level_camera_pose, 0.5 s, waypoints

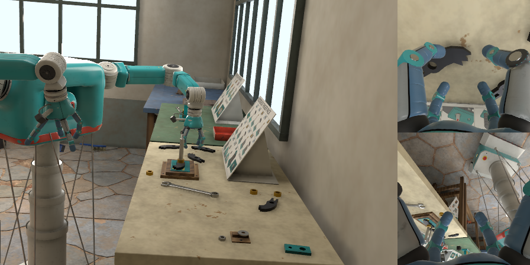R -362 343 1239, 8 96 27, -52 -19 83, 118, tips 0 -98 106, 99 0 106, 0 33 123, -33 0 124. L 10 496 1844, 0 100 1, -78 -1 62, 67, tips 0 40 123, 40 0 123, 0 -40 123, -39 0 123. Base. Camera 549, 2 23 97, 100 -8 0
R410586560508596527448481583118t500500500i500500500m500500500r500500500 L502624711500600501422499562067t500500500i500500500m500500500r500500500 B500500500

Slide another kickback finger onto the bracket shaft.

Ri501500499m500500501 L503635710499600501422499562066t500500499
